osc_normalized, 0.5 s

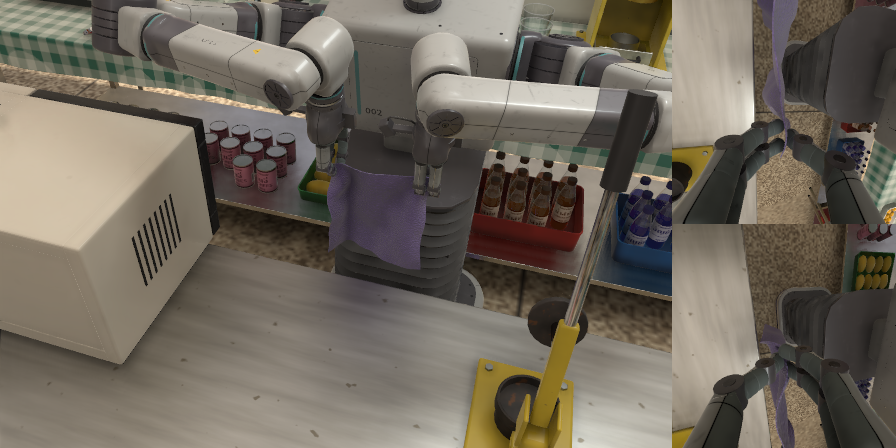R 383 -78 1009, -24 0 -97, -97 0 24, 0, tips 0 -7 147, 12 2 146, -12 5 149. L 382 90 1009, -24 0 -97, -97 0 24, 0, tips 0 7 146, 12 -8 148, -12 -6 147. Camera 1176 183 1602, -72 -23 -66, -31 95 0

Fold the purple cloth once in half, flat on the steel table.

[0.000, -0.002, -0.008, 0.000, 0.000, 0.000, 1.00, 0.000, 0.000, 0.000, 0.000, 0.000, 0.000, 0.000, 0.000, 0.000, 0.001, -0.002, -0.010, 0.000, 0.000, 0.000, 0.99, 0.000, 0.000, 0.000, 0.000, 0.000, 0.000, 0.000, 0.000, 0.000]
